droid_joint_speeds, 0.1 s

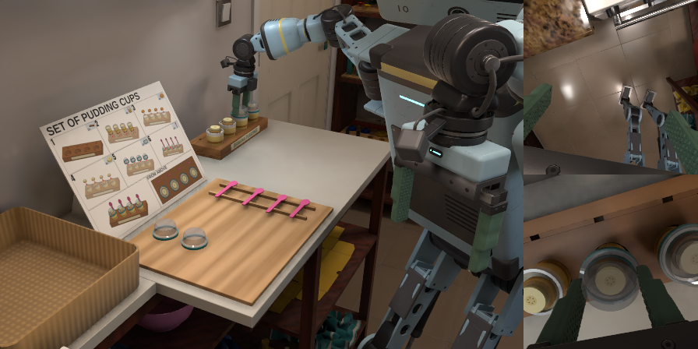R joints 83 116 -91 73 107 -65 13, 121 -817 957, 4 -9 -100, -86 -51 1, 50. L joints -16 140 40 80 129 -91 22, 507 362 1225, 0 0 -100, 0 -100 0, 110. Torso joints 464. Base. Camera 970 736 1560, -47 -77 -43, -86 51 2

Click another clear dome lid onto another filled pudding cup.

[-0.03, -0.07, 0.02, -0.10, 0.01, -0.09, -0.03, 0.59, 0.00, 0.00, 0.00, 0.00, 0.00, 0.00, 0.00, 0.00, 0.000, 0.000, 0.000, 0.00]
